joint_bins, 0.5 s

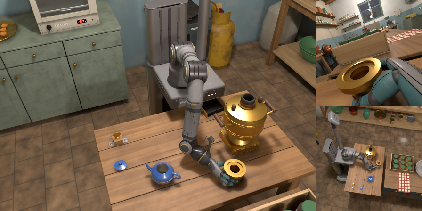R joints 11 67 -8 97 128 65 -87, 572 18 827, 28 86 -42, 95 -30 1, 63, tips 12 1 104, 18 77 105, 3 76 105. Torso joints 585. Base. Camera 1132 -464 1867, -70 22 -68, 33 94 -4

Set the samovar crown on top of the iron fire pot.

128 128 128 128 128 128 128 138 130 154 126 128 112 128 129 121 127 128 128 128 128
